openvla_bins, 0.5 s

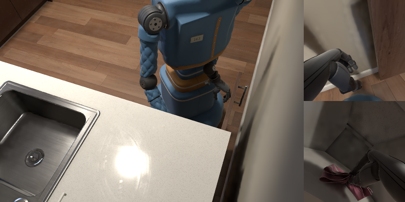R 54 361 1270, -24 96 16, -32 8 -94, 0, tips 16 35 125, 24 51 125, 6 50 126, -13 47 121. L 425 -13 1577, -3 73 68, -97 -20 17, 33, tips 17 -22 124, 26 -71 125, 6 -71 125, -15 -72 121. Camera 1817, -8 -56 -82

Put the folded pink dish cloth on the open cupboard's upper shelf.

137 116 143 121 126 130 0 128 128 128 128 128 128 128 128 128 128 128 128 128 128 128 128 128 128 86 128 128 128 128 128 128 128 128 128 128 128 128
